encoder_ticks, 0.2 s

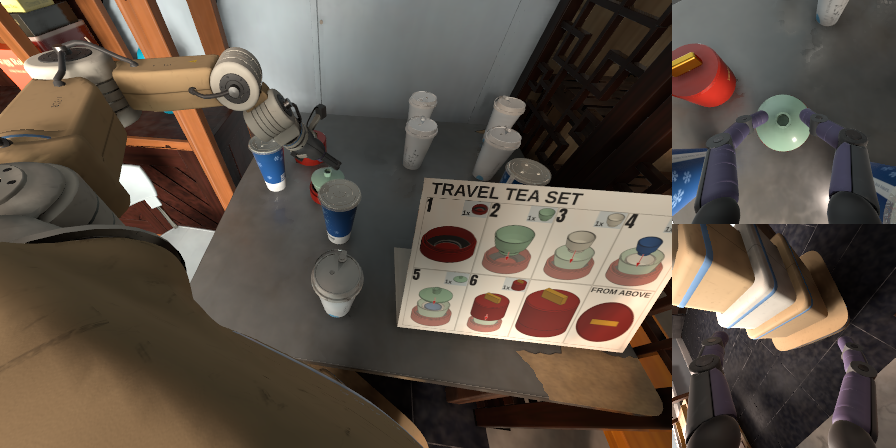R joints 11 65 -30 111 -79 11 150, 172 -283 723, -28 60 -75, 75 -35 -56, 126, tips 0 -74 146, 0 74 147. L joints 89 70 -89 114 -58 -27 -145, 490 396 879, 62 -1 -78, -2 -100 0, 36, tips 0 27 146, 0 -26 146. Torso joints 424. Base. Camera 87 47 1287, 49 39 -78, 62 -78 0
2175,2786,1704,3309,1151,2172,3749,126,0,-74,146,0,74,147,3065,2842,1036,3349,1385,1742,402,36,0,27,146,0,-26,146,424,0,0,2048

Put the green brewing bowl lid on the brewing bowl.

2175,2786,1704,3309,1151,2171,3749,126,0,-74,146,0,74,147,3083,2840,1047,3351,1354,1754,418,36,0,26,146,0,-26,146,424,0,0,2048
